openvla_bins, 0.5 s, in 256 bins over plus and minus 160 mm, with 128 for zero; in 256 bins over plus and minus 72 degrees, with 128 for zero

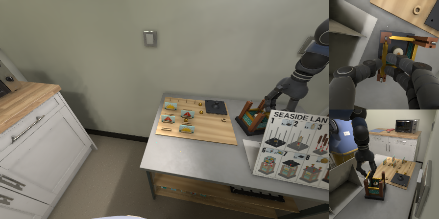R 543 6 640, -1 73 68, -19 -67 72, 4, tips 0 -15 176, 15 12 178, -15 11 178. Base. Camera 612, -1 -74 -68

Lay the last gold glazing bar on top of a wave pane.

129 157 154 128 128 128 0 128 128 128 128 128 128 128 128 128 128 128 128
